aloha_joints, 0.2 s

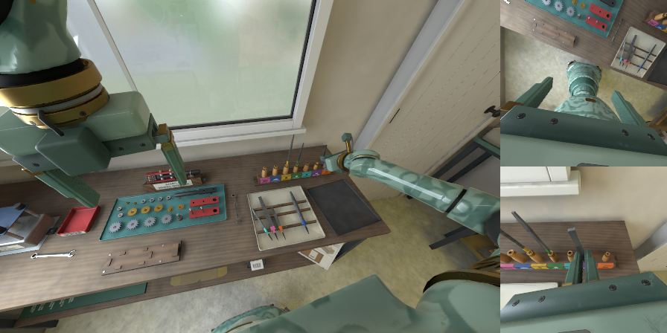R joints 14 66 -24 97 37 -37 44, 548 -487 856, 79 -9 -61, 1 -99 16, 6. L joints 145 29 -105 120 158 -95 111, 339 86 1156, 1 -1 -100, 0 -100 1, 110. Torso joints 314. Base. Camera 151 -25 1350, 65 -21 -73, -30 -95 0
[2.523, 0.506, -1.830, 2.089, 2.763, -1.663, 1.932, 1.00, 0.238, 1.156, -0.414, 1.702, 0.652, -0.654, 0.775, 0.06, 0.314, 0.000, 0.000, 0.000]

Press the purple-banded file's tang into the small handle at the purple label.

[2.523, 0.507, -1.830, 2.090, 2.763, -1.663, 1.932, 1.00, 0.340, 1.086, -0.408, 1.589, 0.746, -0.659, 0.811, 0.00, 0.314, 0.000, 0.000, 0.000]
